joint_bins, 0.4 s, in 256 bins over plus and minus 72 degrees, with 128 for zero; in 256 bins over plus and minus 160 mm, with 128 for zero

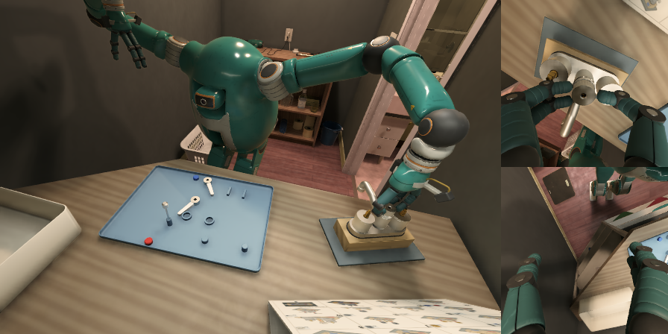R joints 113 89 -46 126 133 -111 -14, 291 -241 310, 0 1 -100, 0 100 1, 126, tips 0 -75 146, 12 74 147, -12 74 147. L joints 72 125 -82 80 -60 76 -61, 266 702 128, 0 1 -100, 86 -51 0, 32, tips 0 25 130, 12 -24 131, -12 -24 131. Torso joints 447. Base. Camera 783 593 545, -67 -39 -63, -55 83 7

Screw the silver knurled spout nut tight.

128 128 128 128 128 128 128 255 128 128 128 128 128 128 128 128 128 124 128 131 128 130 127 206 65 128 128 128 128 128 128 128 128 127 128 128 128 128
